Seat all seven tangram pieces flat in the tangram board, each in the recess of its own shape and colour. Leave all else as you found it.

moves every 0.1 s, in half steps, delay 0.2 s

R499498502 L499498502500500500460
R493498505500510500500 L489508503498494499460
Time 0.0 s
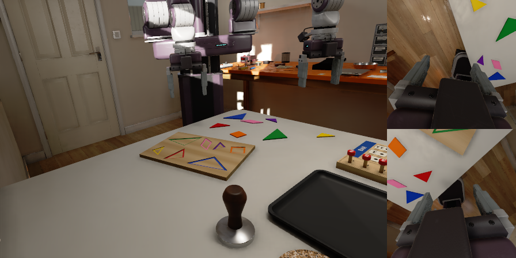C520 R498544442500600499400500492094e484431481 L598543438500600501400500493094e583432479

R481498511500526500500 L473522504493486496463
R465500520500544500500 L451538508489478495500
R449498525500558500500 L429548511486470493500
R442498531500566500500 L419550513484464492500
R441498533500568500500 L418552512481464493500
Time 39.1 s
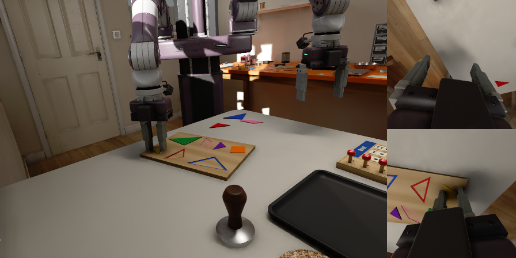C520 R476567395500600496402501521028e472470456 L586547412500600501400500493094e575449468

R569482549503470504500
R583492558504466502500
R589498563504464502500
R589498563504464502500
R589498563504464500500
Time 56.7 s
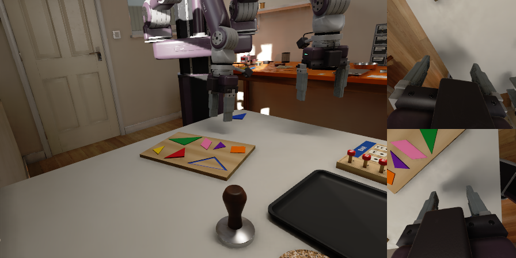C520 R525562434492599491451504587064e508446472 L587547413500600501400500493094e575448467

R555514582509512491500
R546522568509510491500
R532526548506508492500
R519524530505506496500
R508516515
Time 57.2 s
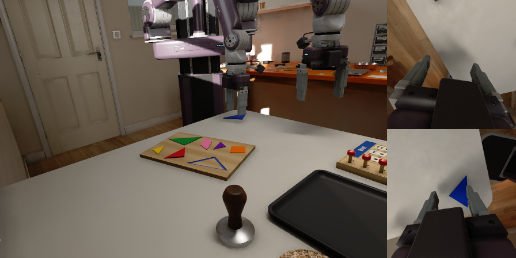C520 R539566454499600498461501592064e517447479 L587547413500600501400500493094e575448467

hold
hold
hold
R497506501501500498496
R496514503501500498491
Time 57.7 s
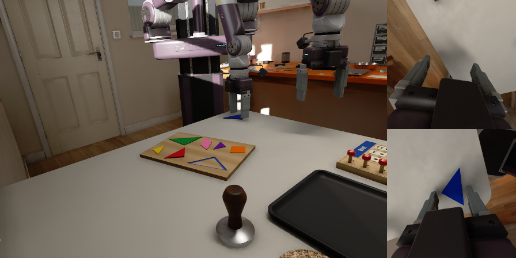C520 R541569457500600500463500593064e518449479 L587547413500600501400500493094e575448467

R496514503
R497508501
hold
R499500502
R499500502500500500490
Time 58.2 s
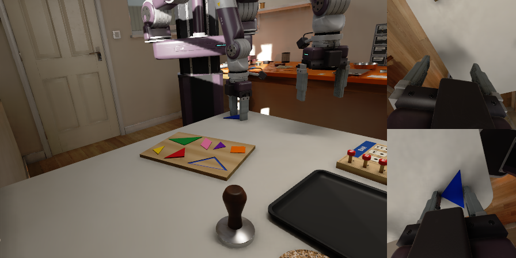C520 R540571457500600500463500593055e518451479 L587547413500600501400500493094e575448467

hold
hold
hold
R499500502501500498496
hold
hold
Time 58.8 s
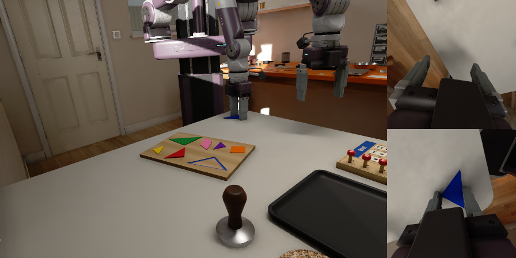C520 R541571457501600500463500593049e518451479 L587547413500600501400500493094e575448467

R497500501498500499500
hold
hold
hold
R496488498500494500500
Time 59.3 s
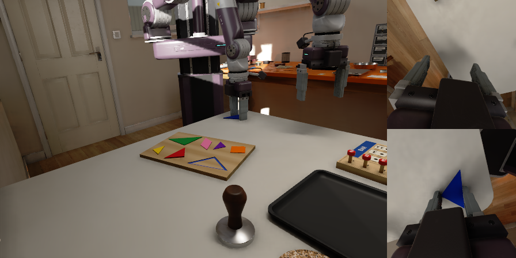C520 R541571457501600500463501593049e518451479 L587547413500600501400500493094e575448467

R495476493500484500500
R489464478500470500500
R482462466500456500500
R476468450500444500500
R472482441500436500500
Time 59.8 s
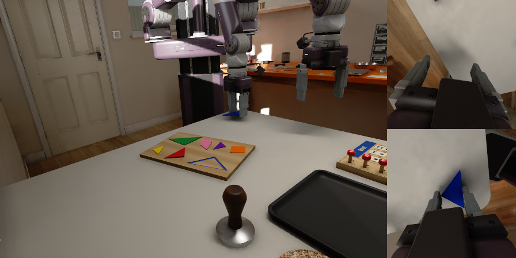C520 R539565452501600500444501583049e515446477 L587547413500600501400500494094e575448467

R470496435500434500500
R470508435500434500500
R473516443498438499500
R477522452498446499500
R483524467498462499500
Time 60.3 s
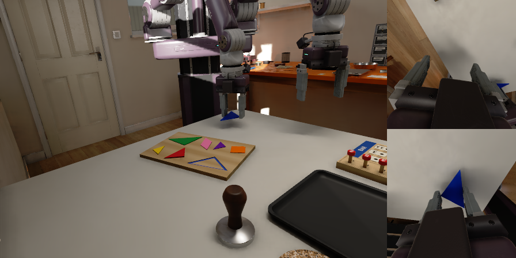C520 R532565436501600501408501538049e508451470 L587547413500600501400500493094e575448467

R489524483498476499500
R494520495498488499500
R498514499499494502511
R499508502
hold
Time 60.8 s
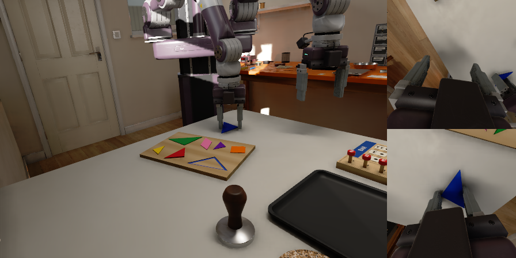C520 R529571430501600501402501518051e506458467 L587547413500600501400500493094e575448467

hold
hold
hold
R498486504497508501500
R498474504495518506525
R497468505489532512500
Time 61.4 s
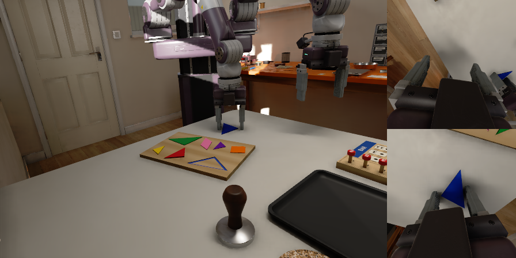C520 R529571431500600500402500520060e506457467 L587547413500600501400500493094e575448467

R495472511485546517500
R495480513478558520500
R496490516472564519500
R496496516470562519500
R495498513472554515500
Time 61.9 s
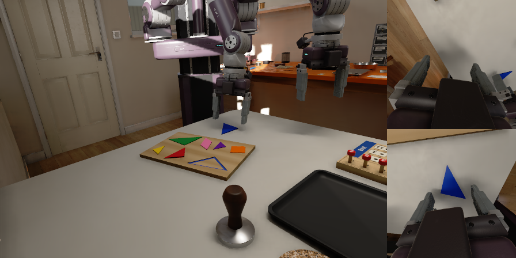C520 R529565433483598488420494560085e513452473 L587547413500600501400500493094e575448467

R495508509478538509500
R497516505484526505500
R498512504
R499504502497504501500
hold
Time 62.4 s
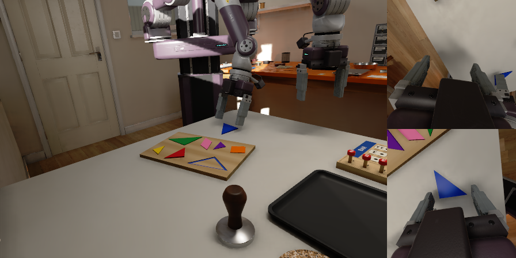C520 R528567435470593479443500582085e518457477 L587547413500600501400500494094e575448467

R496498503
R496500503500500500496
R496506503
R498512504499498502494
R498512504
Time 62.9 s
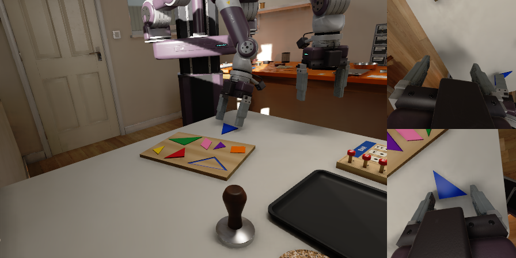C520 R528568435470593479444501583081e518457477 L587547413500600501400500493094e575448467

R498508504
hold
hold
R497500501
R497500501500500500490
hold
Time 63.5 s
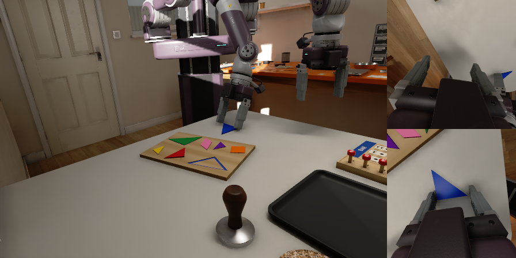C520 R528570435469593478443501582075e519459477 L587547413500600501400500493094e575448467

hold
hold
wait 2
R495488497501494498500
R492474489504486497500
R485462468505476496500
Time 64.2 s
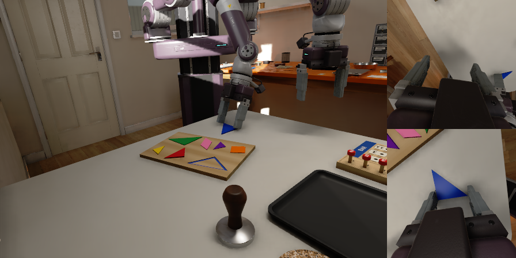C520 R528569435470593478442500581070e518458476 L587547413500600501400500493094e575448467

R476456445505464496500
R467464425506452496500
R462478411505446496500
R460488403502444496500
R460494403500442496500
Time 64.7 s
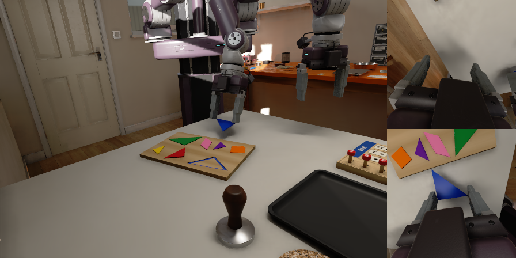C520 R522561419482595474417500555070e508452470 L587547413500600501400500493094e575448467

R461498401499442497500
R460500403496442498500
R460502403492442498500
R460504403490442497500
R463510414491448500500
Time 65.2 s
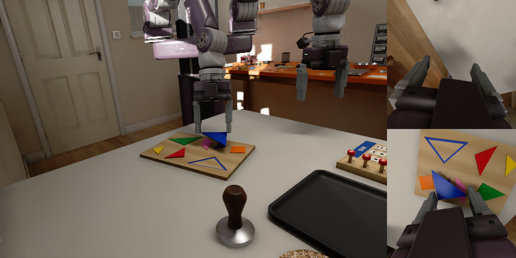C520 R512561392499595468400501506070e493459460 L587547413500600501400500493094e575448467

R471518429491456500500
R482524452491466500500
R490524472492478498500
R495516488496490500500
R498504499498496499500
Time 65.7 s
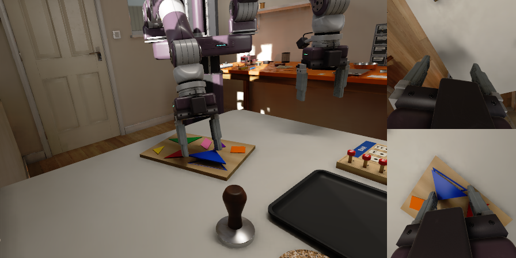C520 R505566376512593464405501470070e484478455 L586547412500600501400500493094e575448467

R500498504
hold
hold
R501500503
R502502501
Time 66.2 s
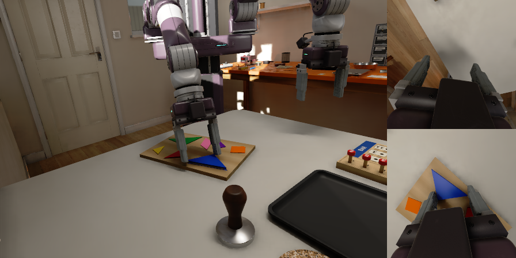C520 R505567375513592464405501468070e483479455 L586547413500600501400500493094e575448467

R501502503
R500500504
hold
hold
R498498504
hold
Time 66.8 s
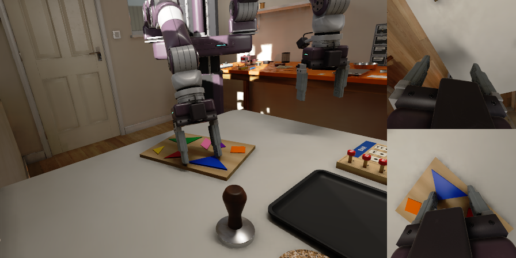C520 R505567375513592464405501468070e484481456 L586547413500600501400500493094e575448467

hold
hold
R498498504500500500510
R498498504500500500506
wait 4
R496486507502500501500
R490474511504502500518
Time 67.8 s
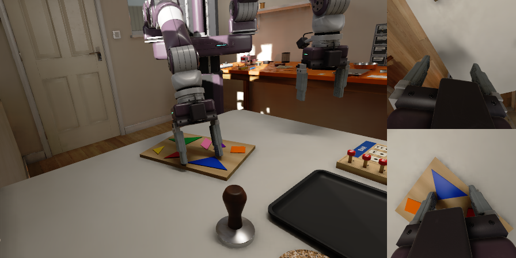C520 R505567375513592464405500468076e484481456 L586547413500600501400500493094e575448467

R473462522509506500500
R455458535513508500500
R437456549519510503500
R426458557522512505500
R420458560522514505500
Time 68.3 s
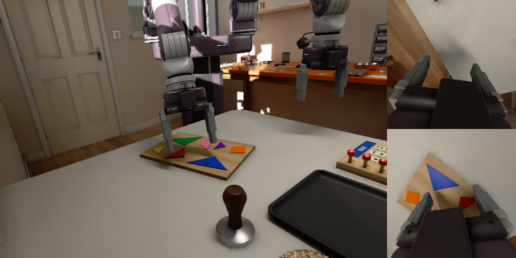C520 R497559381510595472404502474094e480465455 L587547413500600501400500493094e575448467

R419460562522514505500
R419458562522514505500
R422458561524512506500
R430458554521512506500
R441462544518510505500
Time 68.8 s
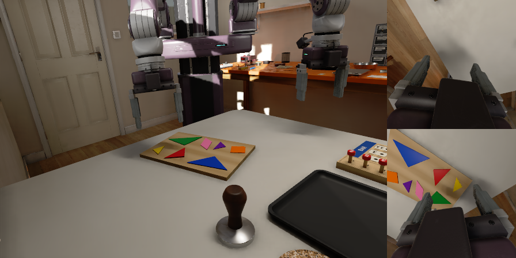C520 R476548396504599489401502486094e470448458 L586547413500600501400500493094e575448467

R459468533513508505500
R476474521510506503500
R489484512
R495492504
hold
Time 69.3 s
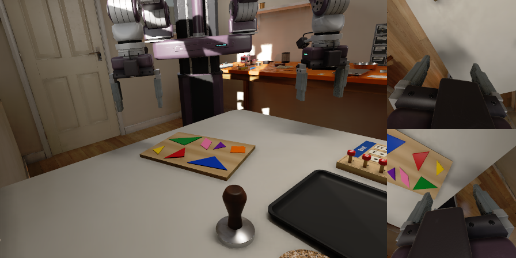C520 R467541403501600499400501492094e466442460 L586547413500600501400500493094e575448467

hold
R512514490497500501460
R527532478493500501460
R545546465488500501460
R559552451485500499460
R565556443483500498460
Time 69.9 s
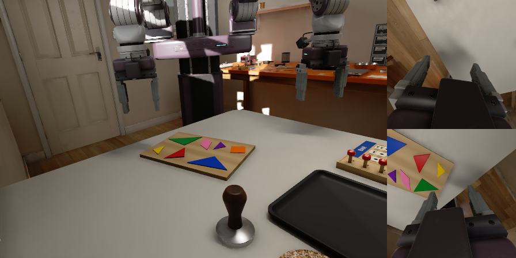C520 R470546400500600497400500492045e469448458 L586547413500600501400500493094e575448467

R565556443483498498484
R559552451483498498500
R550548460485500499500
R534540473487500498500
R522532484491500500500
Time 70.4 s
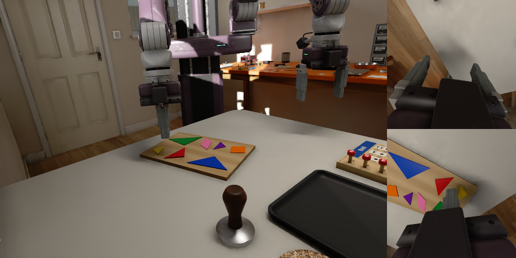C520 R486560386501599484400500492000e477469454 L586547412500600501400500494094e575448467

R509516491
R503504499
hold
hold
R500502504498500499500
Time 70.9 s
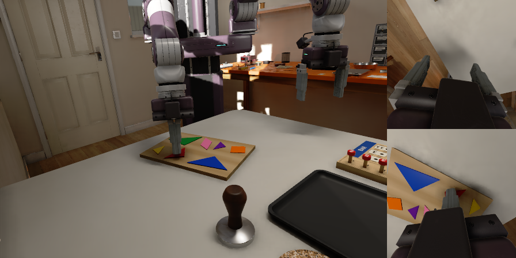C520 R490566383501598480400499492000e479475454 L586547413500600501400500493094e575448467

R502506505
R502508505499500497500
R500506504
R496502503
R495502502
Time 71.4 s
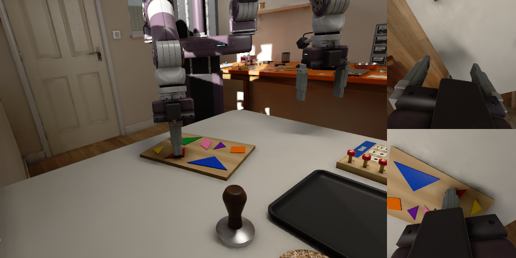C520 R491568383502598479400501492000e479475454 L586547413500600501400500493094e575448467

R495502502
R495500502
hold
R496498503
R498490504
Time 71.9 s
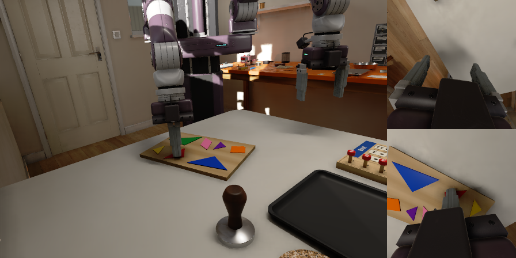C520 R490568383502598479400501492000e478476454 L586547413500600501400500493094e575448467

R498482504
R499482502
hold
hold
hold
